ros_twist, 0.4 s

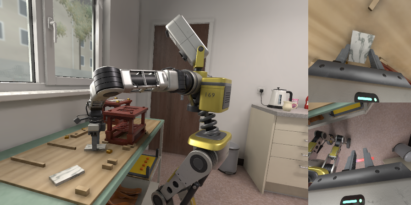R 300 -340 241, 0 1 -100, 42 -91 -1, 22. L 368 413 32, 0 0 -100, 75 -66 0, 55. Base. Camera -289 789 357, 62 -78 -13, -78 -62 5

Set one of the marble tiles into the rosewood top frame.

right_twist: {linear: {x: 0.000, y: 0.000, z: 0.000}, angular: {x: 0.00, y: 0.00, z: 0.00}}
right_gripper: {position: 0.022}
left_twist: {linear: {x: 0.001, y: 0.000, z: 0.165}, angular: {x: 0.00, y: 0.00, z: 0.00}}
left_gripper: {position: 0.045}
cmd_vel: {linear: {x: 0.000, y: 0.000}, angular: {z: 0.000}}
